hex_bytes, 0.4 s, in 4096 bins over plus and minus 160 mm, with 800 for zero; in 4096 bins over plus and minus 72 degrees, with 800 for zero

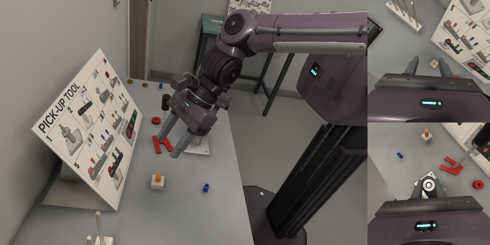R 131 474 613, -32 81 -49, -84 0 55, 31. L 20 374 389, -42 87 -26, -54 0 84, 52. Base. Camera 584, 9 62 78, 99 -14 0

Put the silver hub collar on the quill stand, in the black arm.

7D67FC83C800800800FF0800800800800800800866800800800
